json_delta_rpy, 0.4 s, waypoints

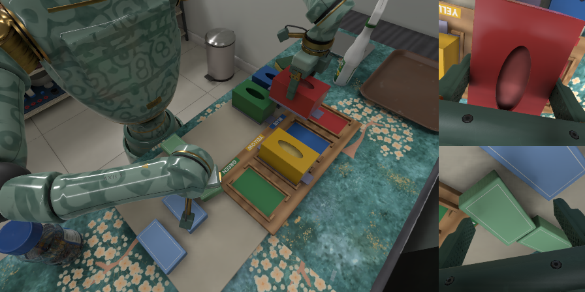R 488 -99 86, -25 18 -95, -59 -81 1, 95. L 513 293 176, -1 -1 -100, -1 100 -1, 82. Base. Camera 701 -209 609, -41 38 -83, 71 71 -2

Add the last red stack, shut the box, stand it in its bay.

{"right": {"position": {"x": -0.1, "y": -0.2, "z": -0.1}}, "left": {"position": {"x": 43.4, "y": 83.7, "z": -26.4}, "rotation": {"roll": 0.3, "pitch": -0.3, "yaw": 0.1}, "grip": 0.66}, "base": {"forward": 0.0, "left": 0.1, "turn_left": 0.0}}
